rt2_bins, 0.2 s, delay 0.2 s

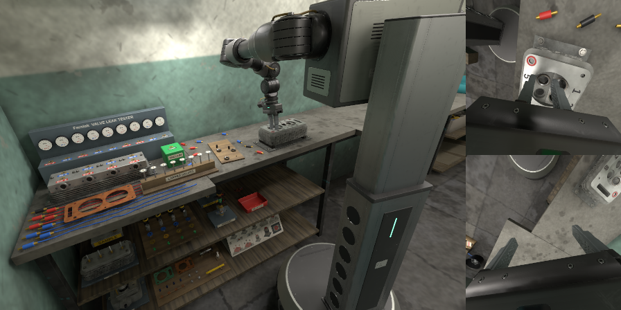R 450 -261 1102, 0 0 -100, 48 88 0, 110. L 477 130 904, -18 -4 -98, 95 25 -19, 32. Base. Camera -598 596 1341, 87 -19 -45, -24 -97 -6

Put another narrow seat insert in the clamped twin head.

0 128 128 128 128 128 128 0 128 128 129 128 128 128 162 128 128 128
